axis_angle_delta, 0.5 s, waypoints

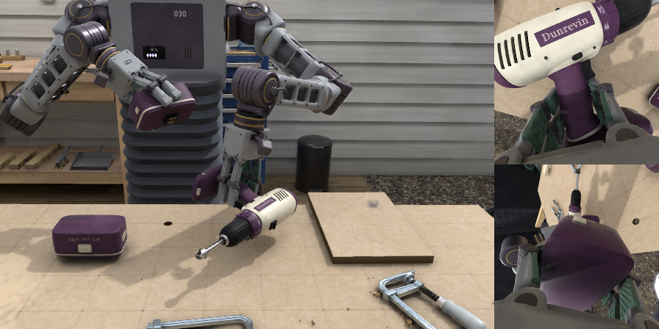R 548 46 1083, 30 75 -59, -54 -38 -75, 79. L 636 207 923, 7 -15 -99, 70 -70 16, 45. Camera 1510 198 1324, -93 3 -36, 3 100 2

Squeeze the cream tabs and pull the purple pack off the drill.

right position: 0.3 -0.3 -3.0; rotation: -0.06 0.70 -0.71 22.1; gripper: 7.0
left position: 0.1 0.4 -5.5; rotation: 0.75 -0.66 0.04 10.6; gripper: 3.7
